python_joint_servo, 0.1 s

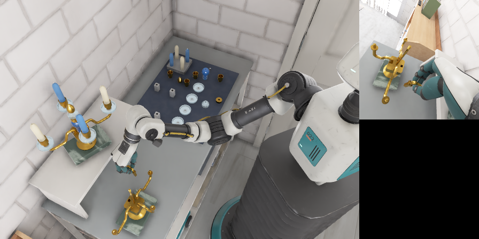R joints 38 15 88 30 -95 -21, 580 -282 217, -5 0 -100, 90 44 -4, 5, tips 15 37 124, 25 56 125, 7 57 126, -10 43 56, -22 42 51. Torso joints 458. Base. Camera 607 278 1272, -22 -53 -82, -92 39 -1
arm.servo_j([0.658, 0.265, 1.544, 0.530, -1.651, -0.360])
arm.gripper.move(0.005)
arm.move_thumb(0.015, 0.037, 0.124)
arm.move_index(0.025, 0.056, 0.125)
arm.move_middle(0.007, 0.057, 0.126)
arm.move_ring(-0.010, 0.043, 0.056)
arm.move_little(-0.022, 0.042, 0.051)
torso.move(0.458)
base.move(0.000, 0.000, 0.000)

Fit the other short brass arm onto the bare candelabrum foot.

arm.servo_j([0.739, 0.175, 1.394, 0.512, -1.592, -0.522])
arm.gripper.move(0.000)
arm.move_thumb(0.018, 0.057, 0.116)
arm.move_index(0.022, 0.045, 0.121)
arm.move_middle(0.006, 0.047, 0.120)
arm.move_little(-0.021, 0.041, 0.051)
base.move(0.000, 0.000, 0.001)
